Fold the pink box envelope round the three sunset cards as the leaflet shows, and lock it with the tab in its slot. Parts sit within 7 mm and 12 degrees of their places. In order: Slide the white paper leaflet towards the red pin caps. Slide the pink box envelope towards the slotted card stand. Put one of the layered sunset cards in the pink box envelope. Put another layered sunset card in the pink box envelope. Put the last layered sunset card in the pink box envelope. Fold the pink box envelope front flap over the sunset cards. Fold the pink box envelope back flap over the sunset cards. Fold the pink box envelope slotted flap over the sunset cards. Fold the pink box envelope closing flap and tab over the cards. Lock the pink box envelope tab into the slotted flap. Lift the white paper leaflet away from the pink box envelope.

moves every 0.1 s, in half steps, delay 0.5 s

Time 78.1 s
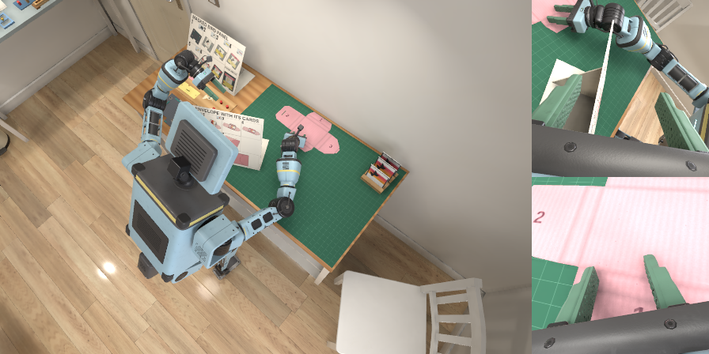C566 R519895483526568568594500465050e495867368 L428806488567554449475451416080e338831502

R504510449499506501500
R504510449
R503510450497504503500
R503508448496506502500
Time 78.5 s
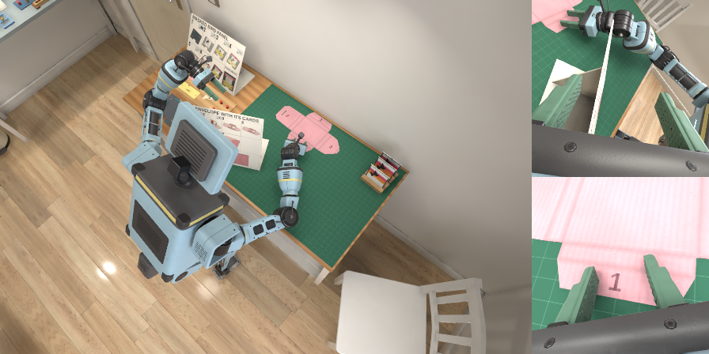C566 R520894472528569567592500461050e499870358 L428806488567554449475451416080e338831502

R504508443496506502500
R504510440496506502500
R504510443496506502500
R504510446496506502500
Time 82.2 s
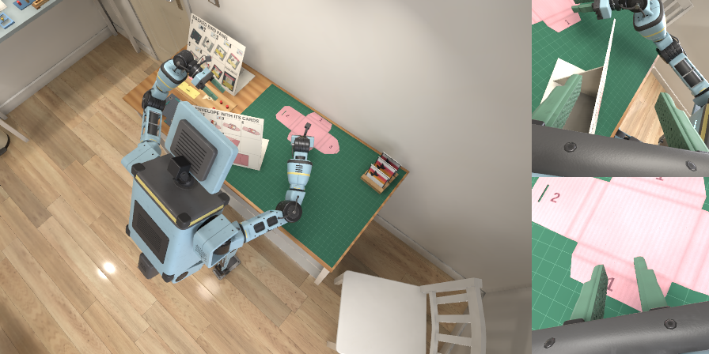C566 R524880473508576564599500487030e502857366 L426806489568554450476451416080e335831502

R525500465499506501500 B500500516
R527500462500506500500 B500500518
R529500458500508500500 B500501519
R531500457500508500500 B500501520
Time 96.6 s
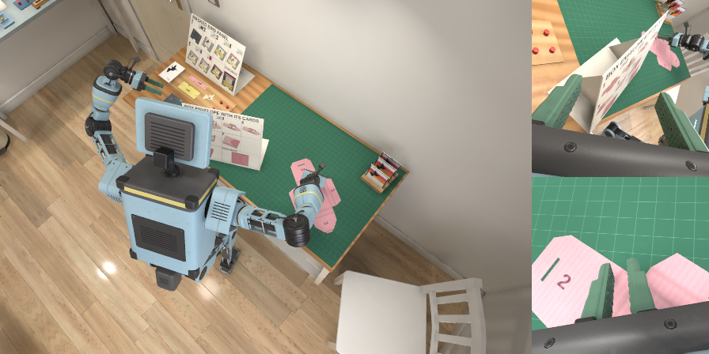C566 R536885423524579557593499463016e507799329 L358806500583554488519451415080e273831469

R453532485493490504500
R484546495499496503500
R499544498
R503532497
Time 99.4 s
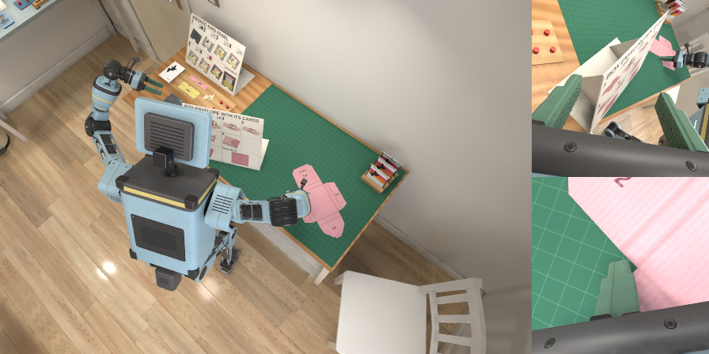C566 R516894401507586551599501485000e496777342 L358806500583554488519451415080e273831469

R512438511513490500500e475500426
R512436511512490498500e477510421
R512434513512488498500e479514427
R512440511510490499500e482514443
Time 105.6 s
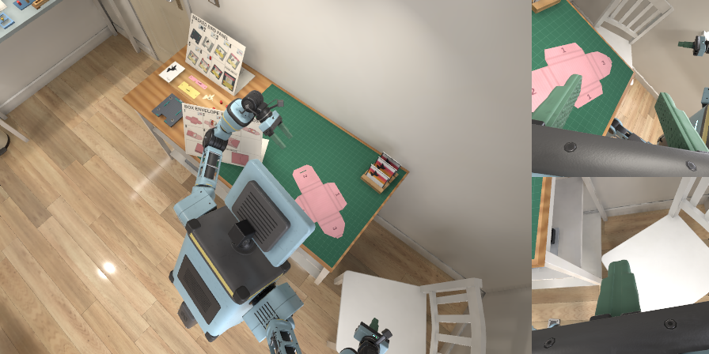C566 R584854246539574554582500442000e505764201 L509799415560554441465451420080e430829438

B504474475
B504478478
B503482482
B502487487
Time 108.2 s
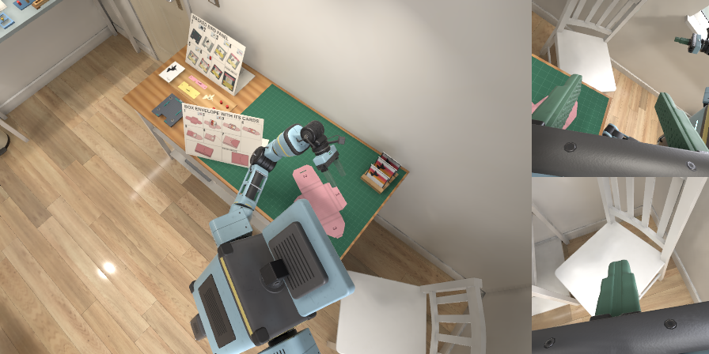C566 R601855199560563549565497424000e507774160 L551799376547554430449451429080e475829417

R537514548509508495500e538578469
R531516556507504499500e544582476
R525520564505502504500e551582486
R519520575503498508500e553584491
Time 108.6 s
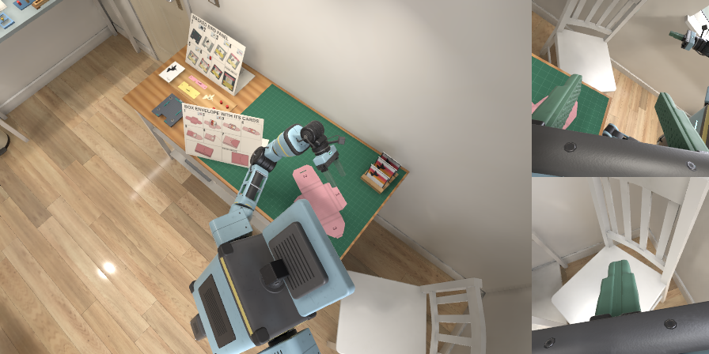C566 R611857206569553549559497419000e513787151 L551799376547554430449451429080e475829417

R510518584500494509500e557582500
R499516590499488511500e559574510
R487514600499482513500e564572518
R477508604496476514500
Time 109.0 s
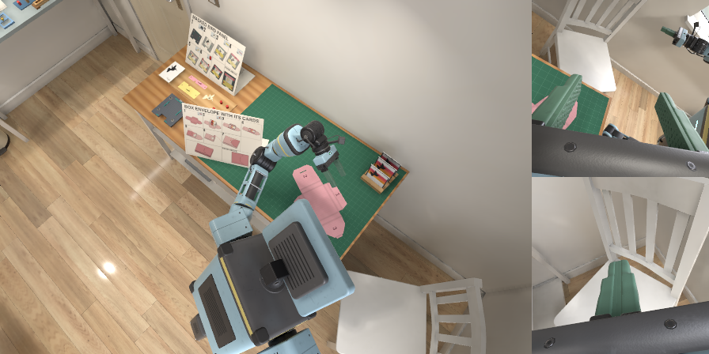C566 R618861218571551549556501417000e523805146 L551799376547554430449451429080e475829417

R466502608492470512500
R458500606491464509500e567554542
R447494606492458507500e564544547
R441486600491454505500e564534553
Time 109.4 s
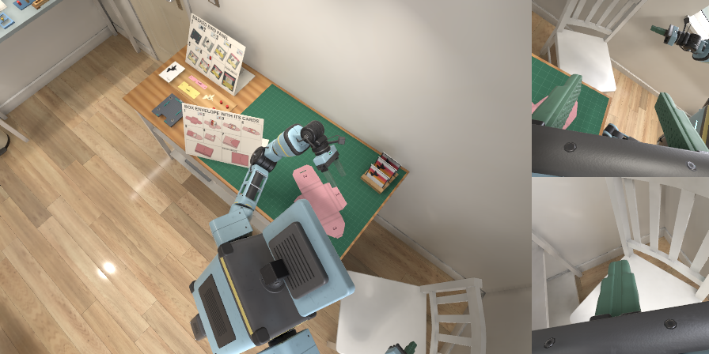C566 R618865238562556555563507422000e536822148 L551799376547554430449451429080e475829417

R432484594489452504500e562526557
R431478583491450500500
R426478574492450498500
R430476562492452498500
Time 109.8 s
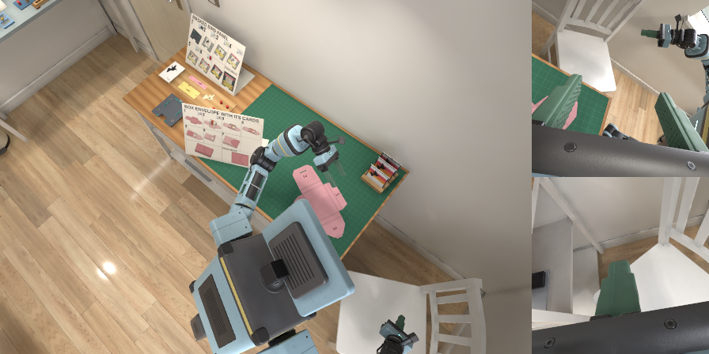C566 R609864261541564565581508441000e551834157 L551799376547554430449451429080e475829417

R432476552493454497500e540500551
R439478542494458495500e534494546
R445482534494462495500e529496542
R451484526495468496500
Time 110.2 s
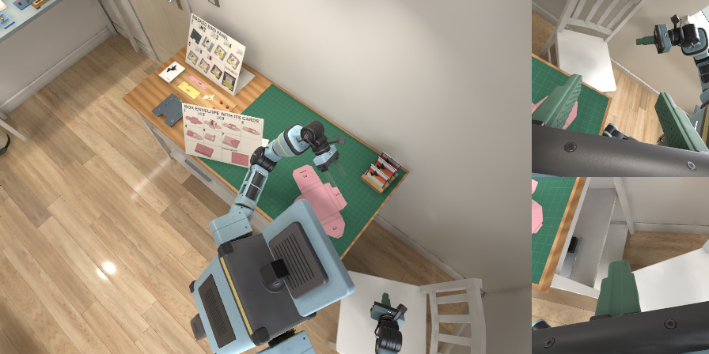C566 R593860280515569571597506475000e563839170 L551799376547554430449451429080e475829417

R461488517497474497500
R473490512497482497500
R481494507498488499500
hold
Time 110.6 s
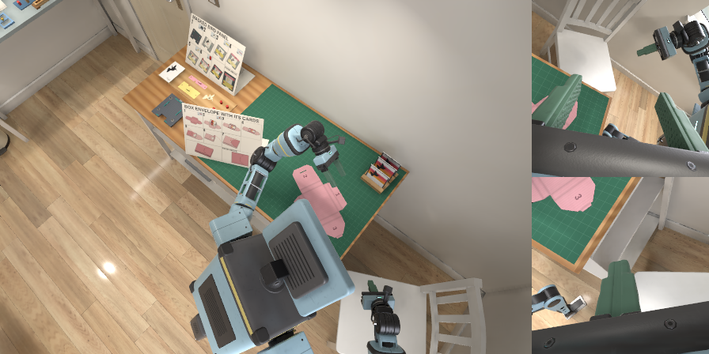C566 R579855290494573568600502507000e571839180 L551799376547554430449451429080e475829417

R499498502
hold
hold
hold
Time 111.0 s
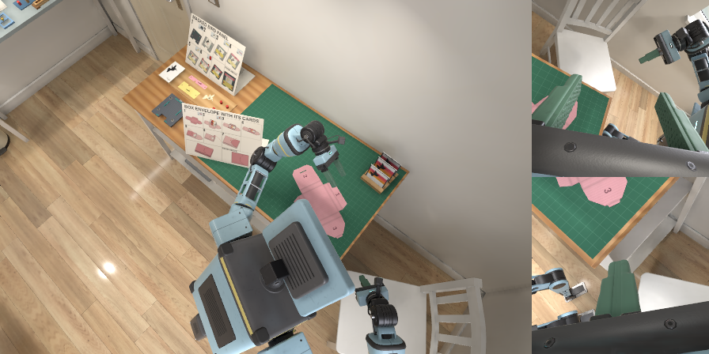C566 R573853293486574565598500522000e574838185 L551799376547554430449451429080e475829417

L510508502510502498500
L522518506520504496504
L531524510528504493500
L536530512533506491500
L538530513533506491500
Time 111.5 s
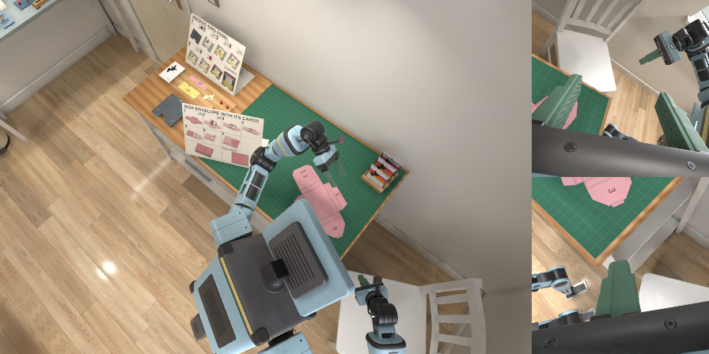C566 R572853294485574565598500522000e574838186 L551799376547554430449451429080e475829417

L538530513535506492504
L535532514535506492500
L535532516534508493503
L532534517534508498500
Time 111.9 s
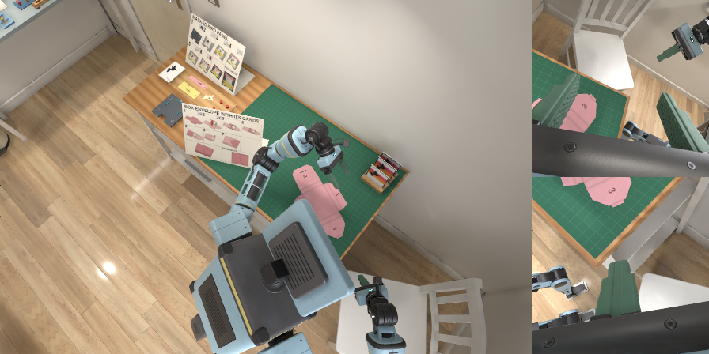C566 R572853294485574565598500522000e574838186 L557804378547564440444469423084e480827415

L530534520535508501500
L528536520535510501500
L526536521535510501505
L523534522535510501500
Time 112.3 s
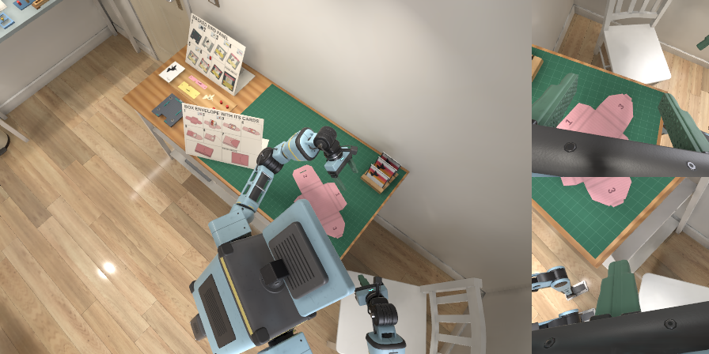C566 R572853293485574565598500522000e574838186 L565811381549575455439493421091e484825413

L523534522534512502500
L520534523531512503500
L517534521531514505504
L512532521532514506500
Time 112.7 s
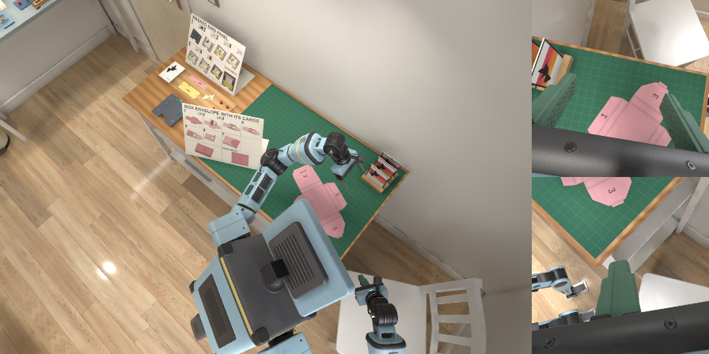C566 R572853293485574565598500522000e574838186 L572819386546585473433513427096e488823410

L512532521532514506503
L512530521532514506500
L513530519532516508500
L510528518529518509500
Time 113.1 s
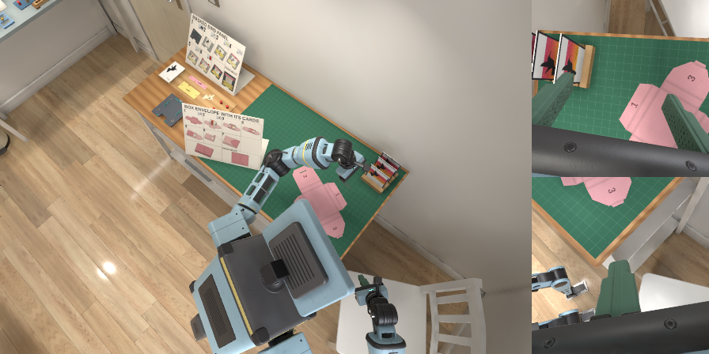C566 R572853294485574565598500522000e574838186 L576827390542590490426527439100e491822409

L510528518529520509505
L510528518529520509500
L509528515527520508500
L509528513527520508500
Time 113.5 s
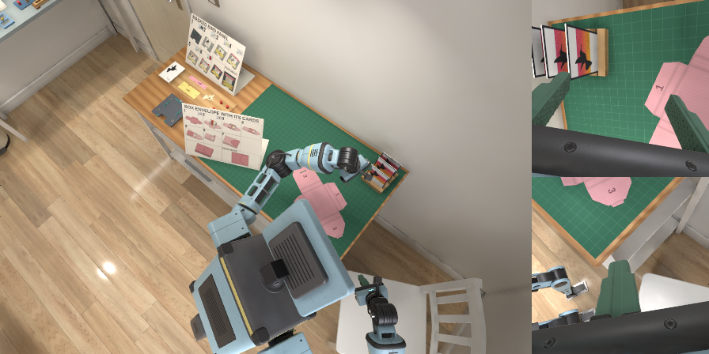C566 R572853294485574565598500522000e574838186 L579834395537593508418536456103e494821407

L510528511527520508500
L511526509527522508500
L512526508524524509500
L513526506524524509500
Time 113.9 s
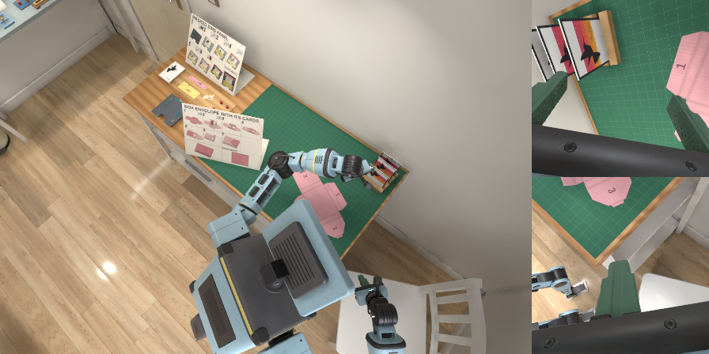C566 R572853293485574565598500522000e574838186 L581840399533592523410538478108e495821406

L514526504524524509500
L514526502523524508500
L514526502523526508500
L516526499523526508500
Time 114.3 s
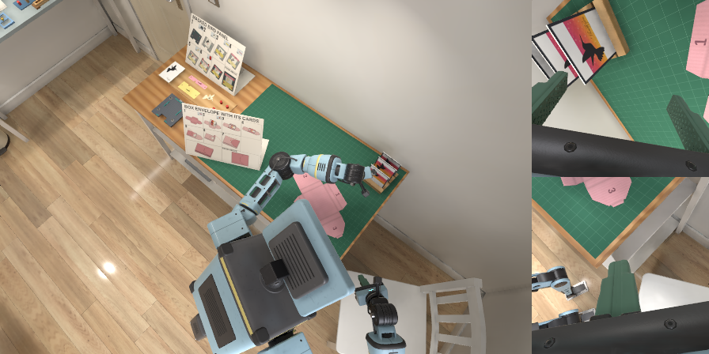C566 R572853293485574565598500522000e574838186 L583846401532588536406534501108e496822405

L516526494521526507500
L517528492519528507500
L519528491519530507500
L520530489519530507500
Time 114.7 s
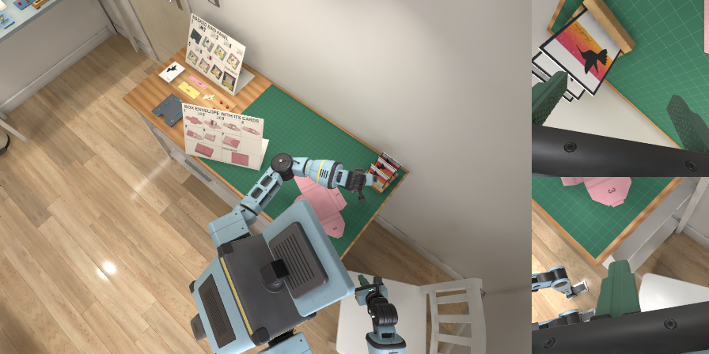C566 R572853293485574565598500522000e574838186 L587852402534582545407525525108e497823405

L520528489518530504500
L519526491518530504500
L521528497517528506500
L532534508514520504500
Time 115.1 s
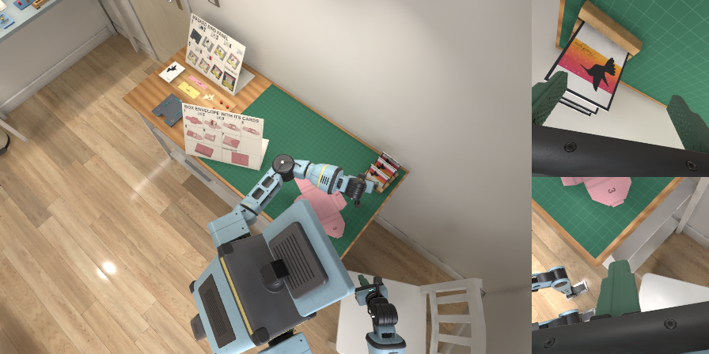C566 R572853293485574565598500522000e574838186 L591858400540577549413514548108e498825404

L541540521507510503500
L539538529502504501500
L532530530
L519516520
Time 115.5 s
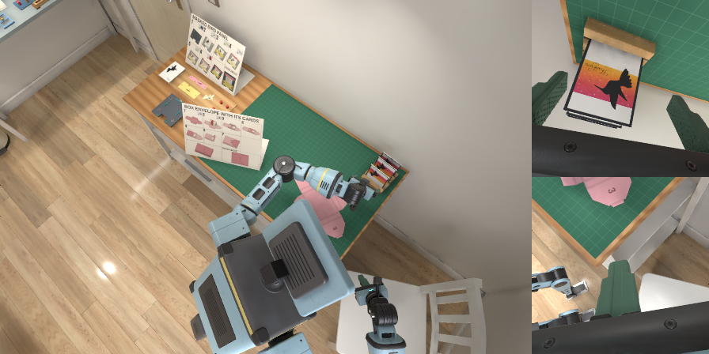C566 R572853293485574565598500522000e574838186 L595864398549572550426503567108e498828404

hold
L500498500
hold
hold
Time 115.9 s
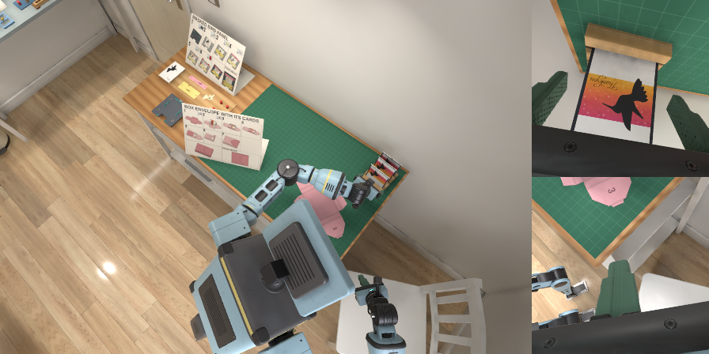C566 R573853293485574565598500522000e574838186 L604872404550571550430500571108e502831401

hold
L508508512503502499500
L512516526503502497500
L514514526
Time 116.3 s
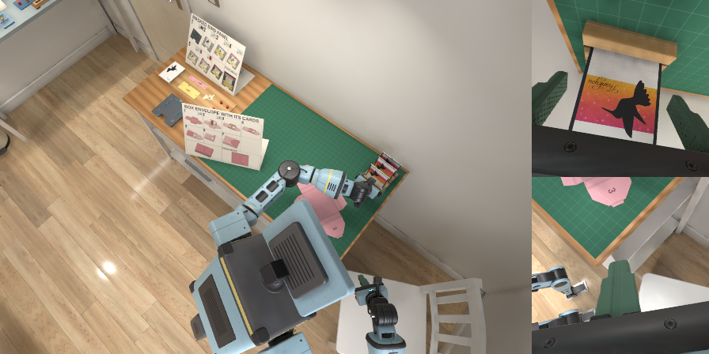C566 R572853294485574565598500522000e574838186 L604873405550571550430500571108e503831400

L513506519
L514502513
L512502512
hold
hold
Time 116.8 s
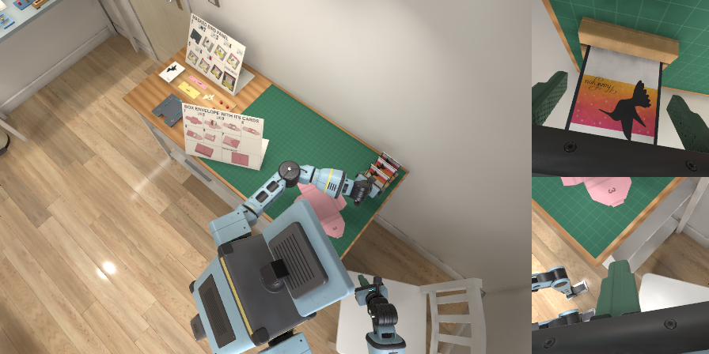C566 R572853293485574565598500522000e574838186 L606875408551570550430500572108e503833400

hold
L500498500501502498496
hold
L500502500500500500496
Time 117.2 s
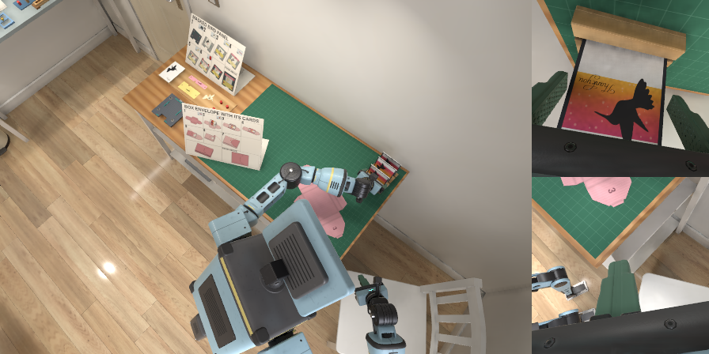C566 R572853293485574565598500522000e574838186 L609875411551570550430500572108e505833398

L500502500
hold
hold
hold
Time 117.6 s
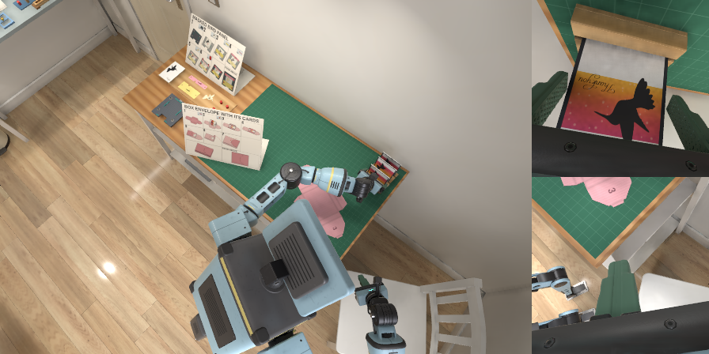C566 R572853293485574565598500522000e574838186 L609875411553569550431500572105e504833399

hold
L500478500
L500458500
L494454493495496502500
L485466484489492504500
L476478476481490502500
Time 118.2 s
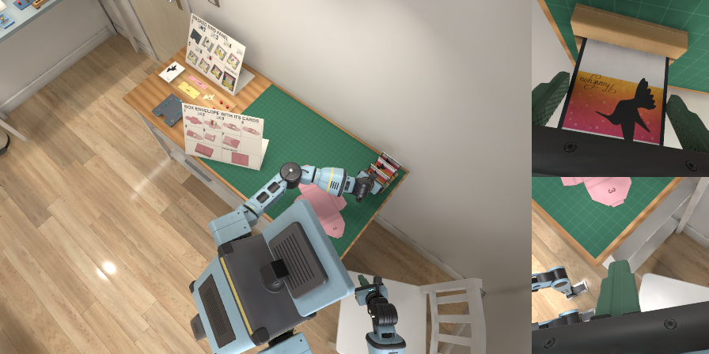C566 R572853293485574565598500522000e574838186 L609875411552569550431500572104e504833399

L467490467472484505500
L459498466469482506500
L457498465468482507500
L458502472468482507500
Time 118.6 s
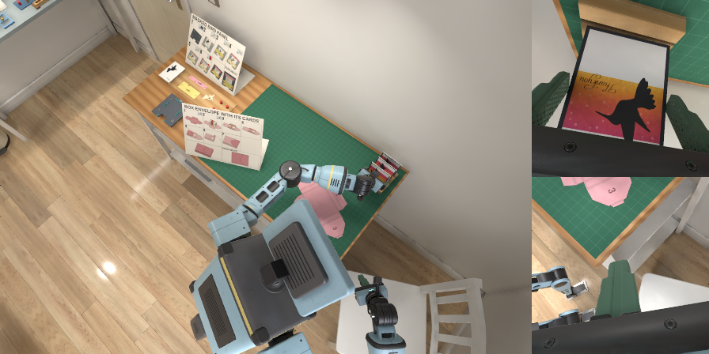C566 R572853293485574565598500522000e574838186 L607867410550572549429502570104e504829399

L458504476469482506500
L457506483467482505500
L458504485466482507500
L458506487468482507500
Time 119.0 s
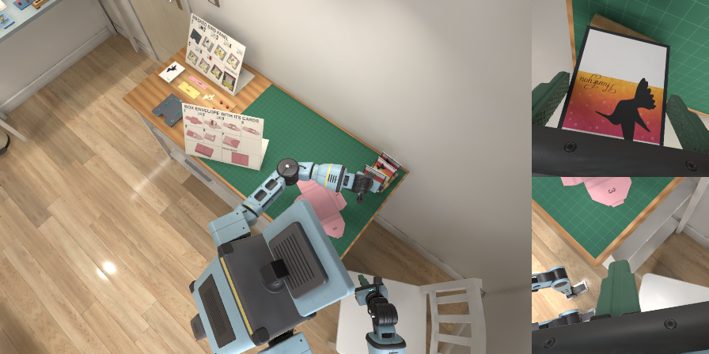C566 R572853293485574565598500522000e574838186 L599865402542583537420514559104e501828401

L458508487468482507500
L457508489469482506500
L457506489469482506500
L455508488468482507500
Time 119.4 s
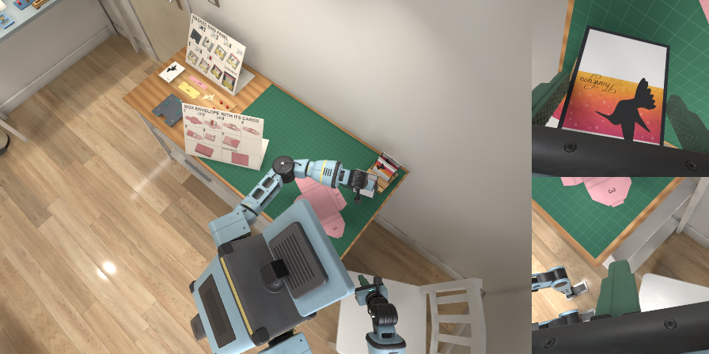C566 R572853294485574565598500522000e574838186 L589866398534592521412523542104e497829405

L457508489468482507500
L457510489467482505500
L455514488467482505500
L453516487469482506500
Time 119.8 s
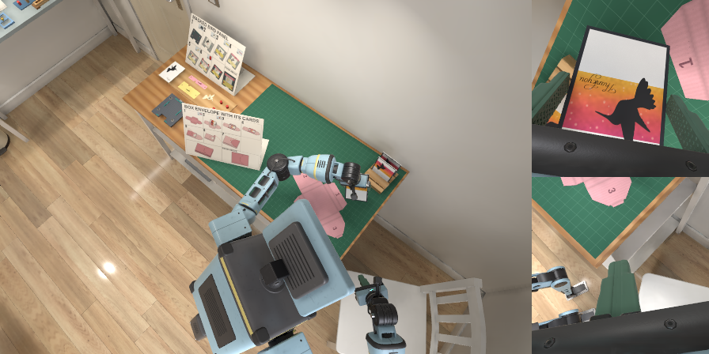C566 R572853293485574565598500522000e574838186 L580868395528596502406527523104e490832409

L450518488469482506500
L450520488468482507500
L450522488468482507500
L450524488469482506500
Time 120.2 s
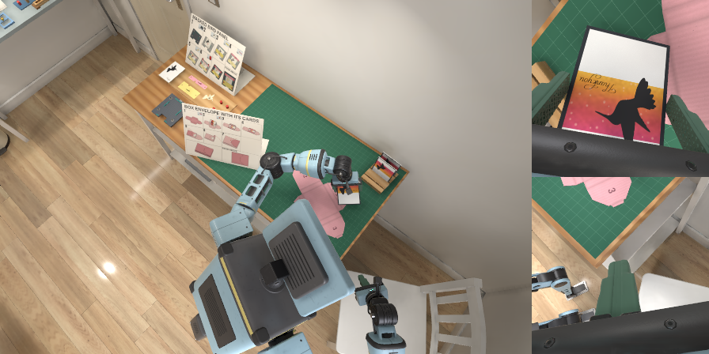C566 R572853293485574565598500522000e574838186 L570870393525595482403526503104e482836413

L449526487467482505500
L450526488467482505500
L452526489469484506500
L458526492471484506500
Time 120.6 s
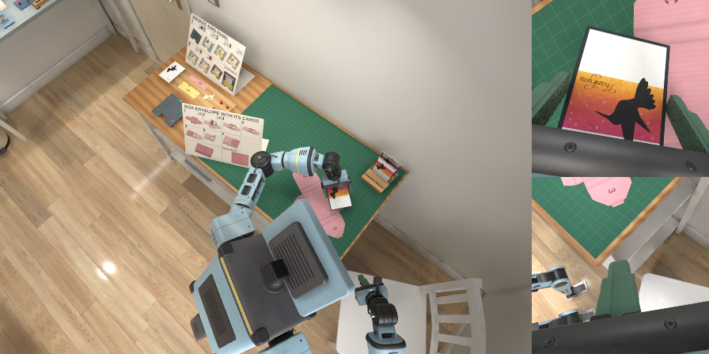C566 R572853293485574565598500522000e574838186 L559874390524590463403519484104e470841417

L466528493473484505500
L478536494479488503500
L488542497486494502500
L495530497
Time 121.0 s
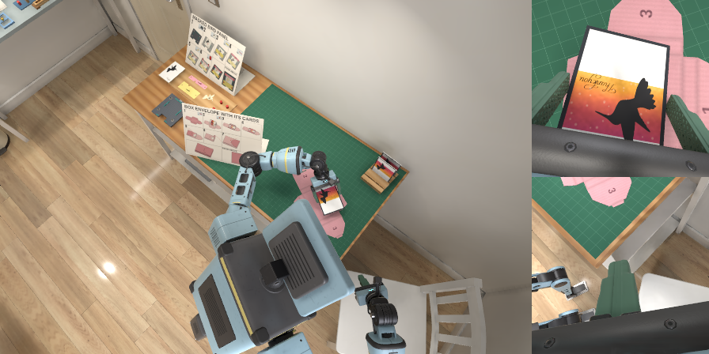C566 R572853294485574565598500522000e574838186 L548880387527580446406510467104e456845419

L498510499e497496501
hold
hold
L498510504500500500490
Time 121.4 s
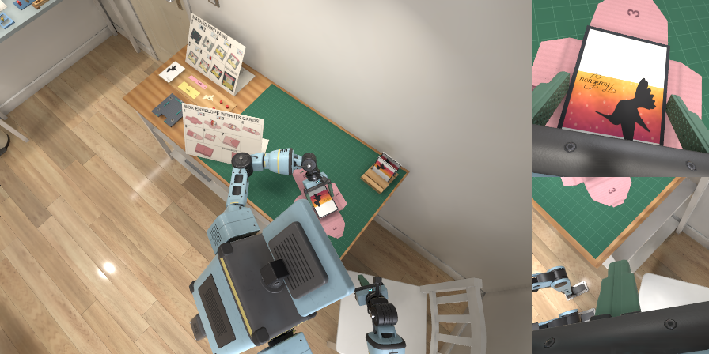C566 R572853293485574565598500522000e574838186 L542888386530571436409500458104e449848419

L497518507
L497516507498500499500
L498512504498500499510
hold
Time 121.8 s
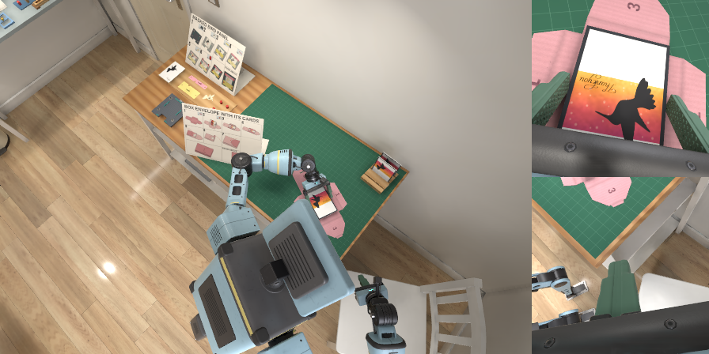C566 R572853293485574565598500522000e574838186 L542889386530571436409500458104e448847419

hold
hold
hold
hold
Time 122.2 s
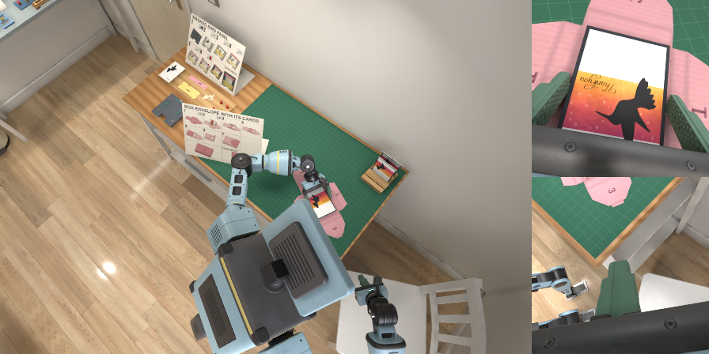C566 R572853294485574565598500522000e574838186 L542892387530570435409500458104e448848419

L503472499
L506444501503502499500
L515446505512506497500
L524464509523512497500
L533474511528516495500
L538478513531518494500
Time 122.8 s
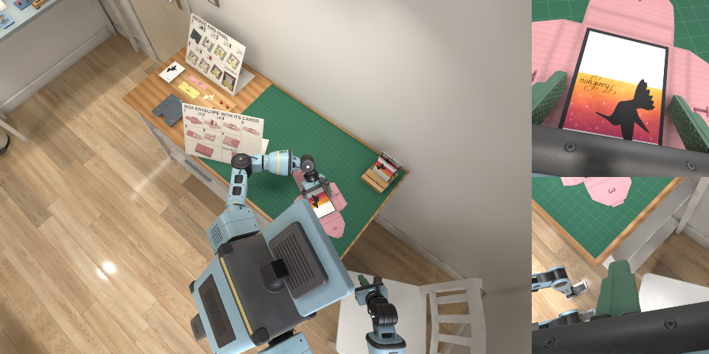C566 R572853294485574565598500522000e574838186 L542890387530570435409500458110e448848419

L539480511531518494500
L539478511531516494500
L538478513531516494500
L538478513531518494500
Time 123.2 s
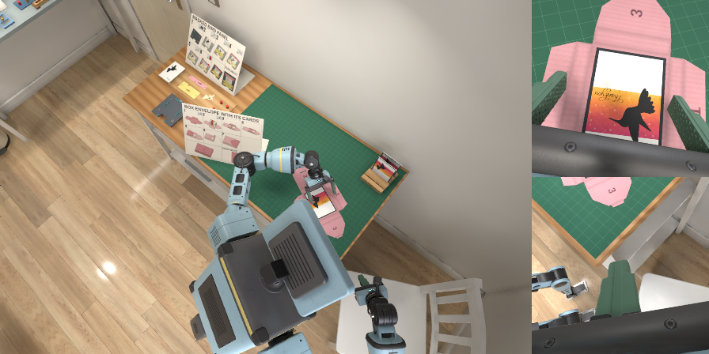C566 R572853293485574565598500522000e574838186 L547881389527578444406509466110e455845419

L540480514531518494500
L540480514531516494500
L538482513531516494500
L538484513532518493500
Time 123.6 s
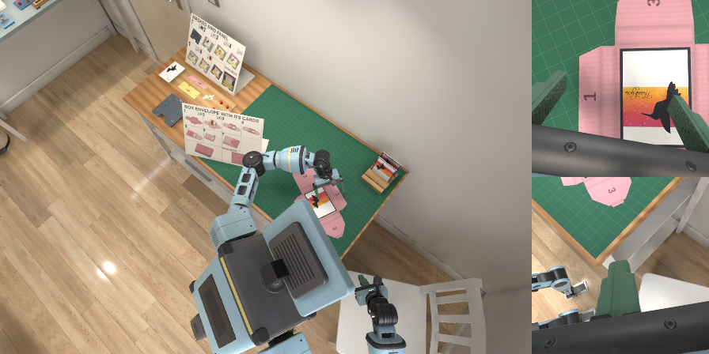C566 R572853294485574565598500522000e574838186 L555876391524589461403519482110e466842418

L540486514532518493500
L540488514531516494500e534476487
L542488515531516494500
L542488515531516494500
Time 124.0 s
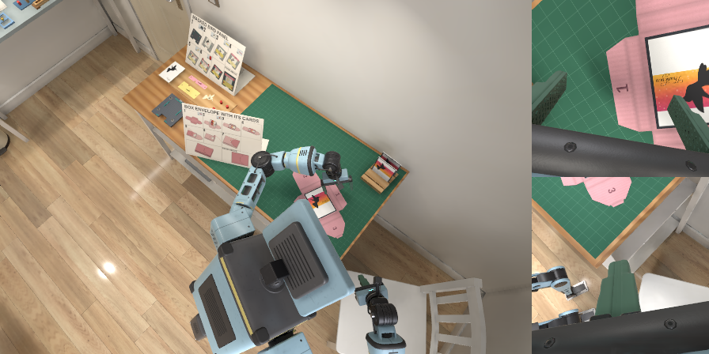C566 R572853294485574565598500522000e574838186 L564872394524595479403525501110e476838415

L541492512531516494500
L541492512532516493500
L541494512532518493500
L540496514531518494500
